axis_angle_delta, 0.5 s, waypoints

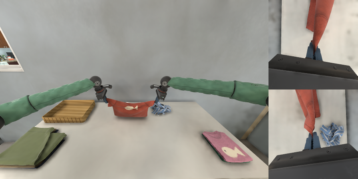R 817 -191 1022, 20 22 -96, 98 0 20, 3. L 817 243 1023, 20 -21 -96, -98 0 -21, 3. Base. Head 0 25. Camera 158 0 1457, 90 0 -43, 0 -100 0

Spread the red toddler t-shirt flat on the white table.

right position: -7.2 -0.1 -6.6; rotation: -0.05 -1.00 -0.01 7.6; gripper: 0.1
left position: -7.2 0.0 -6.6; rotation: 0.03 -1.00 0.01 7.4; gripper: 0.3
base: 0.0 0.0 0.0
